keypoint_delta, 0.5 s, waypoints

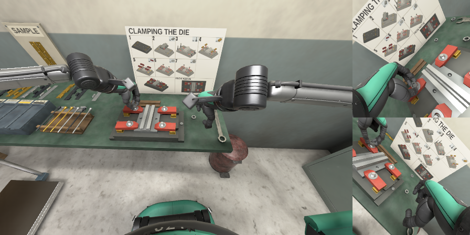R 95 319 271, 0 100 0, -21 0 98, 28, tips 17 17 106, 16 77 107, 6 44 74, -10 40 66, -22 39 60. L -172 339 357, -1 100 0, -28 0 -96, 11, tips 16 -31 125, 24 -59 126, 6 -56 125, -10 -43 56, -22 -42 51. Base. Camera 427, 1 76 65, 100 -1 0

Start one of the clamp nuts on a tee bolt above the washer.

R500500500502500496500500505t500500500i500500500m500500500r500500500l500499500 L501502500492499523510499480t502485496i498510496m500505498r500500500l501501501 B500500500
